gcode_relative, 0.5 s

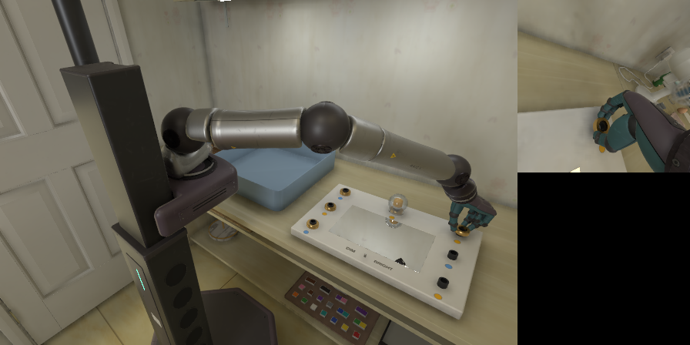R 506 -603 56, 0 0 -100, 78 -63 0, 27, tips 15 25 124, 23 64 125, 7 69 126, -10 43 56, -22 42 51. Base. Camera -309 -584 606, 64 59 -49, 65 -76 -5

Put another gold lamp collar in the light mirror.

G91 G1 X0.1 Y0.0 Z-5.9 A0.0 B0.0 C0.0 S11.8
